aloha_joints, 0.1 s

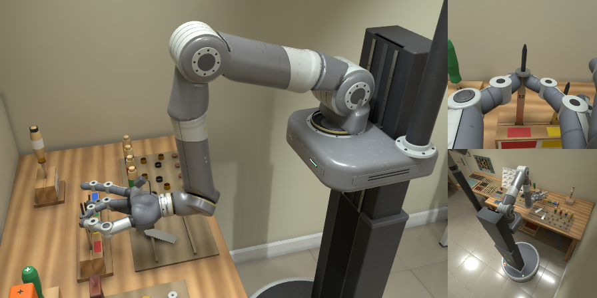R joints -4 65 -3 122 45 -113 131, 699 -22 1021, 99 -9 -6, -9 -100 1, 2, tips 0 -13 174, 30 97 176, 0 12 177, -30 94 176. Torso joints 916. Base. Camera 631 819 1721, -26 -80 -54, -95 31 1
[-0.072, 1.130, -0.059, 2.121, 0.784, -1.974, 2.280, 0.01, 0.000, -0.013, 0.174, 0.030, 0.097, 0.176, 0.000, 0.012, 0.177, -0.030, 0.094, 0.176, 0.916, 0.000, 0.000, 0.000]

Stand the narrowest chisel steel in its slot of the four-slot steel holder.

[-0.070, 1.162, -0.055, 2.095, 0.791, -1.985, 2.285, 0.00, 0.000, 0.020, 0.153, 0.030, 0.096, 0.176, 0.000, -0.039, 0.139, -0.030, 0.094, 0.177, 0.916, 0.000, 0.000, 0.000]
